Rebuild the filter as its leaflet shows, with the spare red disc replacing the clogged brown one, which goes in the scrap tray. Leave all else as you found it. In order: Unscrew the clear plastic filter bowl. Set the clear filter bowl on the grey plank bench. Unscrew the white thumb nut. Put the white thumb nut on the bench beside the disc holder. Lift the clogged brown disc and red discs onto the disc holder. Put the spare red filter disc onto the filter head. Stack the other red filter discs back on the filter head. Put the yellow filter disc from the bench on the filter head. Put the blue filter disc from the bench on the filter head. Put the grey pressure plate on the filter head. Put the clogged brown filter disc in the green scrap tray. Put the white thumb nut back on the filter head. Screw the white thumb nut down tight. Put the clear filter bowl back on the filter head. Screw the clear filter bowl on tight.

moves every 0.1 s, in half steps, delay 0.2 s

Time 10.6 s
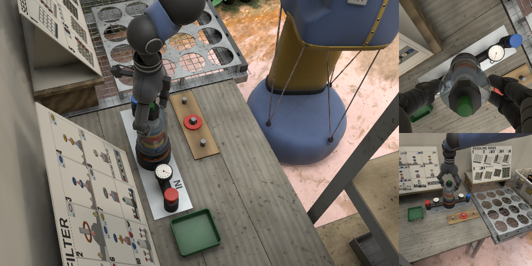C556 R480696395500600500508500600075t500449676i515546678m485547678e527576499

R505496502500404500500e495510489
R507496501500404500500e494510488
R506496504500404500500e493510490
R506496504500404500500e493510490
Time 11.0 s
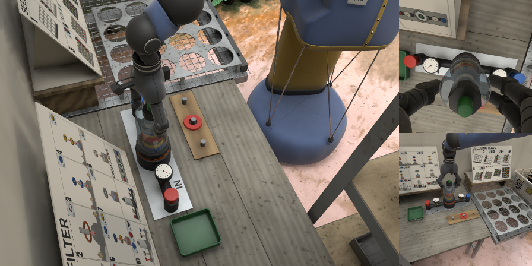C556 R480696394500600500441500581075t500450676i515547678m485548678e527576499

R506496504500404500500e493510490
R506496504500428500500e493510490
R505496504500466500500
hold
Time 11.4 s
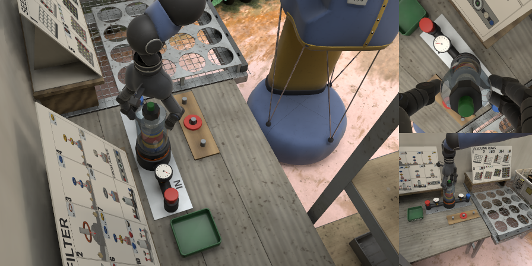C556 R480696394500600500403500524075t500450676i515547678m485548678e527576499

hold
R504496503500504500500t500511499i500490499m500490499
R504496503500508500500t500503500i500497500m500497500e480518492
R505496504502516499500t500499500i500501500m500501500
